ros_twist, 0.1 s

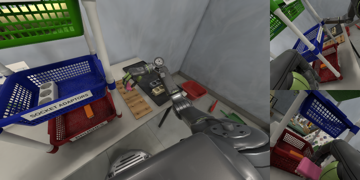R 469 -135 144, -4 61 -79, 4 79 61, 31, tips 15 20 125, 24 67 125, 7 66 125, -10 43 56, -22 42 51. L 197 424 342, 15 -27 -95, -48 82 -30, 0, tips 21 -44 80, 17 -48 124, 6 -44 74, -10 -40 66, -22 -39 59. Base. Head -22 48. Camera 93 -28 532, 62 -25 -74, -38 -93 0

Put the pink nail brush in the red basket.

right_twist: {linear: {x: 0.009, y: 0.168, z: 0.005}, angular: {x: 0.30, y: -0.14, z: 0.65}}
right_gripper: {position: 0.017}
right_thumb: {thumb_x: 0.000, thumb_y: 0.000, thumb_z: 0.000}
right_index: {index_x: 0.000, index_y: 0.000, index_z: 0.000}
right_middle: {middle_x: 0.000, middle_y: 0.000, middle_z: 0.000}
right_ring: {ring_x: 0.000, ring_y: 0.000, ring_z: 0.000}
right_little: {little_x: 0.000, little_y: 0.000, little_z: 0.000}
left_twist: {linear: {x: 0.004, y: 0.005, z: -0.003}, angular: {x: 0.00, y: 0.00, z: 0.00}}
left_gripper: {position: 0.000}
left_thumb: {thumb_x: 0.000, thumb_y: 0.000, thumb_z: 0.000}
left_index: {index_x: 0.000, index_y: 0.000, index_z: 0.000}
left_middle: {middle_x: 0.000, middle_y: 0.000, middle_z: 0.000}
left_ring: {ring_x: 0.000, ring_y: 0.000, ring_z: 0.000}
left_little: {little_x: 0.000, little_y: 0.000, little_z: 0.000}
cmd_vel: {linear: {x: 0.000, y: 0.000}, angular: {z: 0.00}}
head: {pan: 0.00, tilt: 0.00}
